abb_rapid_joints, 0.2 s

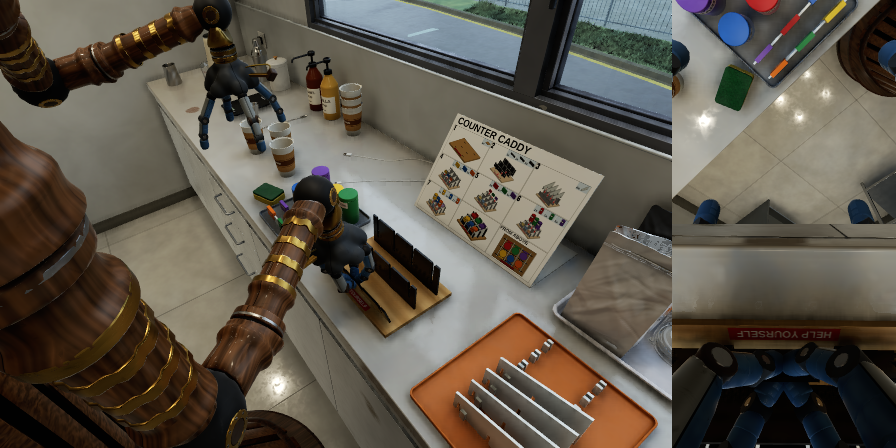R joints -54 -1 13 98 -8 -87 -5, 489 50 933, 23 0 -97, 68 71 16, 5, tips 0 -13 177, 11 -1 177, -2 12 177, -12 1 177. L joints -80 -54 82 127 57 -105 115, 443 465 1182, 0 0 -100, 0 -100 0, 195, tips 0 110 179, 110 0 179, 0 -110 179, -110 0 179. Torso joints 668. Base. Camera 174 -486 1641, 36 67 -65, 84 -54 -9
T_ROB_R: MoveAbsJ [-53.6,-1.1,13.1,98.4,-8.4,-87.3,-5.3], vmax, fine, tool0;
T_ROB_R: g_MoveTo 4.9;
T_ROB_R: Set_thumb [0.0,-12.6,177.0];
T_ROB_R: Set_index [11.1,-1.2,176.8];
T_ROB_R: Set_middle [-1.6,11.9,177.4];
T_ROB_R: Set_ring [-12.3,0.9,177.4];
T_ROB_L: MoveAbsJ [-80.2,-54.4,82.2,127.1,56.6,-105.2,115.2], vmax, fine, tool0;
T_ROB_L: g_MoveTo 195.4;
T_ROB_L: Set_thumb [0.0,109.7,178.8];
T_ROB_L: Set_index [109.8,0.0,178.8];
T_ROB_L: Set_middle [0.0,-109.7,178.9];
T_ROB_L: Set_ring [-109.8,0.0,178.8];
Set_torso [667.7];
Set_base [0.0,0.0,0.0];

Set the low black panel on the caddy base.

T_ROB_R: MoveAbsJ [-52.1,2.2,14.4,95.5,-5.9,-91.5,-8.3], vmax, fine, tool0;
T_ROB_R: g_MoveTo 0.0;
T_ROB_R: Set_thumb [-2.0,3.5,166.9];
T_ROB_R: Set_index [-9.9,10.8,162.7];
T_ROB_R: Set_middle [6.3,-14.1,159.4];
T_ROB_R: Set_ring [12.7,-12.1,159.4];
T_ROB_L: MoveAbsJ [-80.3,-54.4,82.2,126.9,56.6,-105.1,115.1], vmax, fine, tool0;
Set_base [0.1,0.1,0.0];
